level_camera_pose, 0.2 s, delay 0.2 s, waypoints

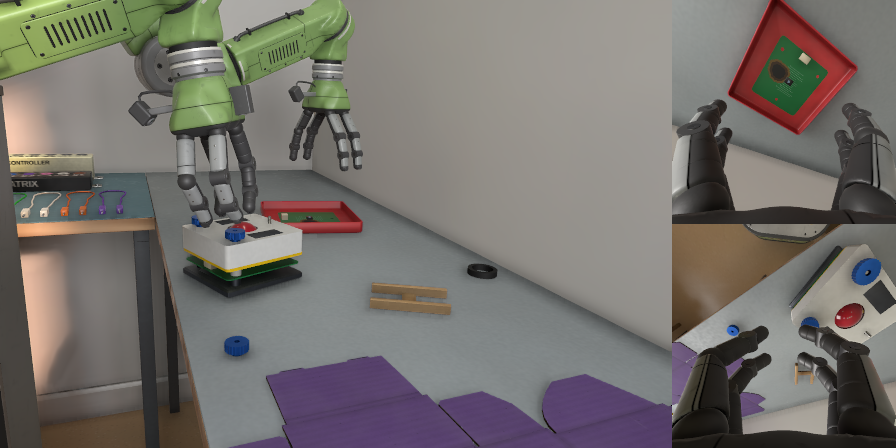R -122 147 602, 20 98 -2, 14 -1 99, 33, tips 18 -24 146, 18 24 147, -18 24 147, -18 -24 146. L -16 144 1033, 0 100 0, -70 0 72, 126, tips 18 73 147, 18 -73 147, -18 -73 147, -18 73 147. Base. Camera 270, 1 26 97, 100 -4 0
R470537400520598498514499599033t500500500i500500500m500500500r500500500 L496536508500600500430500572126t500500500i500500500m500500500r500500500 B500500500

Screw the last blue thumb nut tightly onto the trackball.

R474537395519598507468500595033i500501500 L496536508501600500431501572126
